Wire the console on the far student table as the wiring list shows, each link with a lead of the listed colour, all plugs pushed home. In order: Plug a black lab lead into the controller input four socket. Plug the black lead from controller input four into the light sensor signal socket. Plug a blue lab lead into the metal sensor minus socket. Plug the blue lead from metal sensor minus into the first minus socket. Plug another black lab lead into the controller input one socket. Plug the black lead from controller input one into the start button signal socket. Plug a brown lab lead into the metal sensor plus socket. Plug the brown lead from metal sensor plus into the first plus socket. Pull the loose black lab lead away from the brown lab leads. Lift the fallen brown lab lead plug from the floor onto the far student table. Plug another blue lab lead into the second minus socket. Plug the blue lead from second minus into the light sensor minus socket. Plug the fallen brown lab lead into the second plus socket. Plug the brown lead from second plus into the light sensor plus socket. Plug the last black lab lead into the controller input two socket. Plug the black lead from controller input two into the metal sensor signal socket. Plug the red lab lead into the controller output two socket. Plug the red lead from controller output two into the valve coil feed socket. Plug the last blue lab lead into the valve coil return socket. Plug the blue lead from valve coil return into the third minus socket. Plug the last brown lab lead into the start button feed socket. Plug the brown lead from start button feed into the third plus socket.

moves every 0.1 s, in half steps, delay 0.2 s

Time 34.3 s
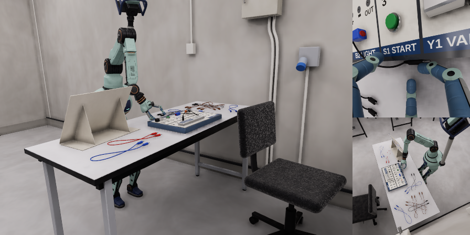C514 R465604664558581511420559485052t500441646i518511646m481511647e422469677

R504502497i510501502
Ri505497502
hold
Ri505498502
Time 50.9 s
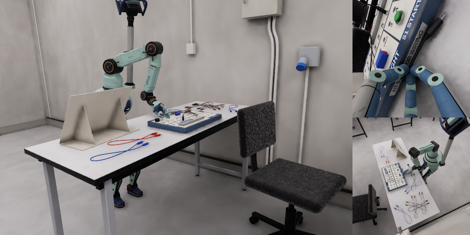C514 R481605683559550437468587538002t500487648i506503650m494503650e462489712

Rt500511494i482490488m518490488
Rt500512494i482489488m519490488
hold
R499500502500502500500i482490488
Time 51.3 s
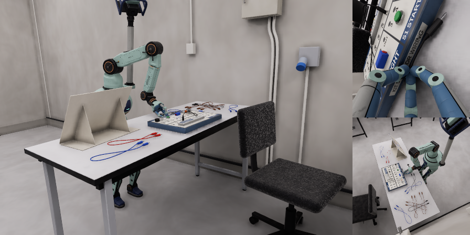C514 R481605683559550437468587538000t500488647i505503649m495502649e462489712

R495498504500506500500
R492494507500510500500
R486490509500514500500
R480488512499516502500
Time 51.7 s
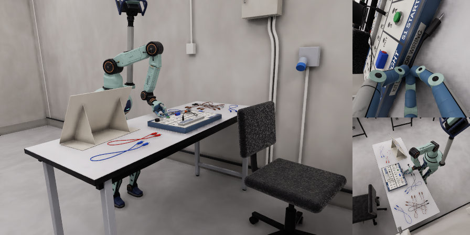C514 R480604684557550435469587539000t500488647i505503649m495501649e463489713

R475486514499520502500
R473486513500524500500
R471490512500526500500
R470496509499524502500
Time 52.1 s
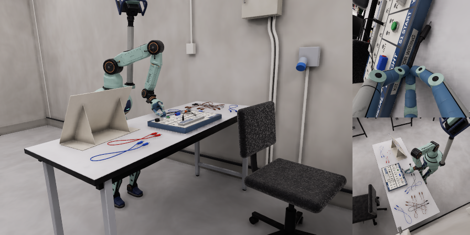C514 R475602686548550428474586543000t500488647i505503649m495501649e464487720

R471500507499524502500
R472500506500522500500
R473500504500518500500
R477500501499516502500
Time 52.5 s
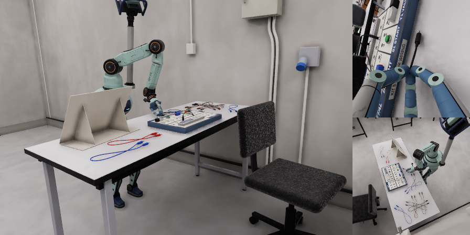C514 R468601688534550421482586547000t500488647i505503649m495501649e466485728

R482500500500514500500
R488500501500508500500
hold
hold
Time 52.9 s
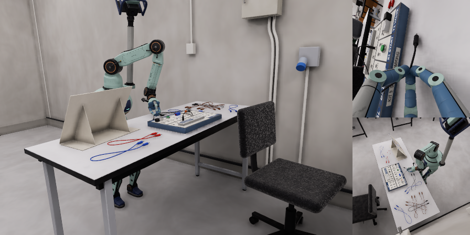C514 R464601688526551418487586549000t500488647i505503649m495501649e466485731

R500500500500502500500
hold
hold
hold
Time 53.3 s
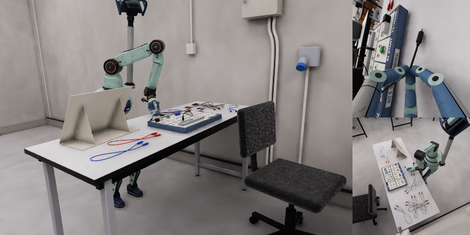C514 R463601689525551417488586549000t500488647i505503649m495501649e466485732

hold
hold
hold
hold
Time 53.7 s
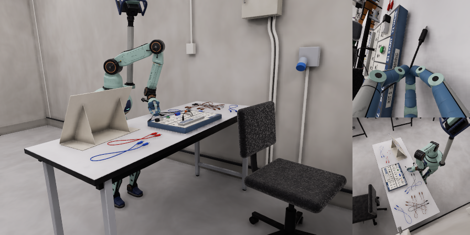C514 R463601689525551417488586549000t500488647i505503649m495501649e466485732

hold
hold
hold
hold
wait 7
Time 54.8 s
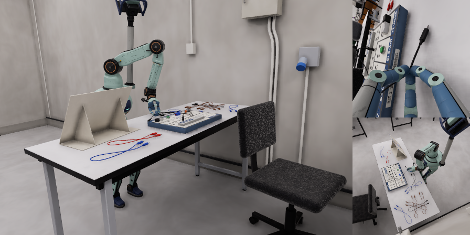C514 R463601689525551417488586549000t500488647i505503649m495501649e466485732

hold
hold
hold
hold
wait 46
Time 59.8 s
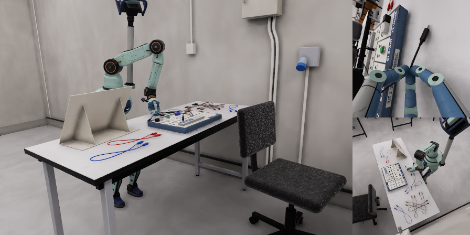C514 R463601689525551417488586549000t500488647i505502649m495501649e466485732

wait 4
R500502500
R500506500t500508495i487493491m513495491
R500506500t500501498i499500496m501501496
R500504500t500496499i508505497m492507497
R499504502t500495500i510506498m490507498
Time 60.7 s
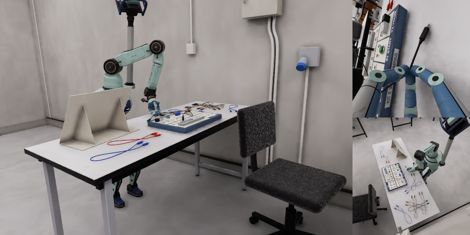C514 R463602689525551417488586549000t500488647i505502649m495501649e467486732

R498502504t500494501i510506499m490506499
R496500512t500497501i506503501m494504501
R494500520i502501501m498501501
R492496523t500501500
